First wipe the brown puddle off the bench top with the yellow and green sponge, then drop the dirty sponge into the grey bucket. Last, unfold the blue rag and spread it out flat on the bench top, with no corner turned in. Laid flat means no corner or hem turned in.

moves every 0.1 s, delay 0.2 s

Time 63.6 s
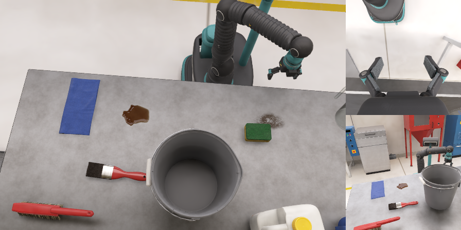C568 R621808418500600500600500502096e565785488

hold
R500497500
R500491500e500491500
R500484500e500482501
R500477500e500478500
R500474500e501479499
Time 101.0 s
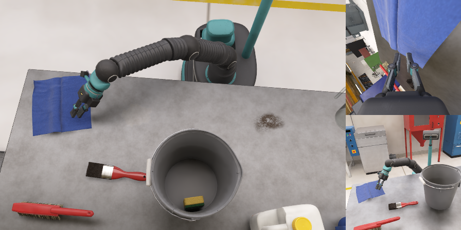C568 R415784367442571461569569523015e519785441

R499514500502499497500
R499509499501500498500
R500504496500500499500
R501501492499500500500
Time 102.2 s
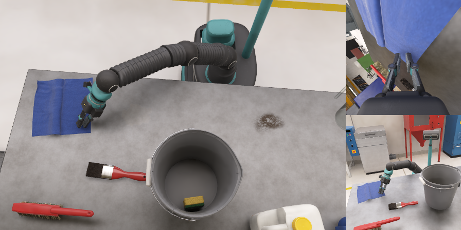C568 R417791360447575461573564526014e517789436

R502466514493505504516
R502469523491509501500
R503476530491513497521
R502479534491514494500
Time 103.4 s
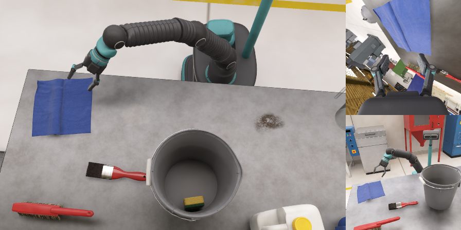C568 R420763392437569465578554468070e526777452

hold
R500500499
hold
hold
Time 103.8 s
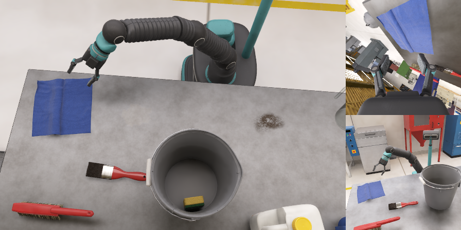C568 R420761395437570466577551462070e526777452

hold
hold
hold
hold
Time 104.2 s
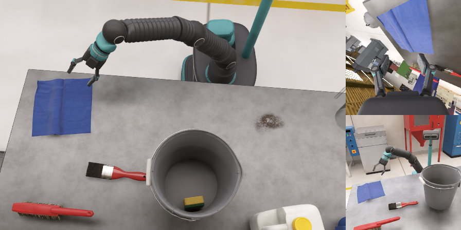C568 R420761395437570466577551462070e525777452

hold
hold
hold
hold
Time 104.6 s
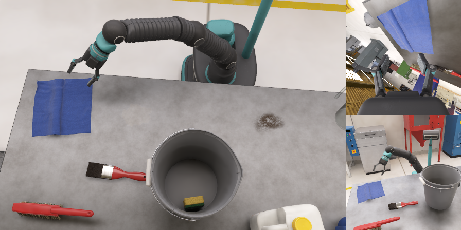C568 R420761395437570466577551462070e525777452

hold
hold
hold
hold
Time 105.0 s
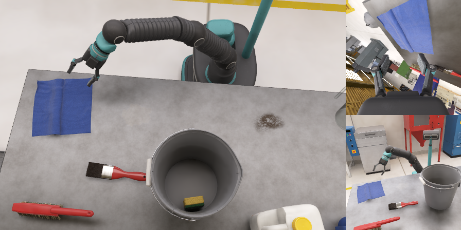C568 R420761395437570466577551462070e525777452

hold
hold
hold
hold
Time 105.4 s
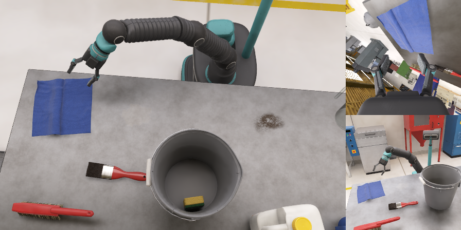C568 R420761395437570466577551462070e525777452

done
